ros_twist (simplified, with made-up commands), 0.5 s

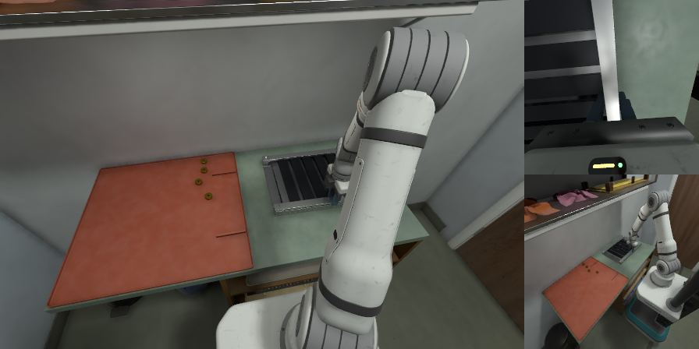R 449 -206 863, -1 0 -100, -100 3 1, 26. Base. Camera 2 135 1519, 67 -13 -73, -19 -98 0

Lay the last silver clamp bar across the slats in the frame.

twist: {linear: {x: 0.001, y: 0.000, z: -0.004}, angular: {x: 0.01, y: 0.00, z: 0.00}}
gripper: {position: 0.041}
cmd_vel: {linear: {x: 0.000, y: 0.000}, angular: {z: 0.000}}
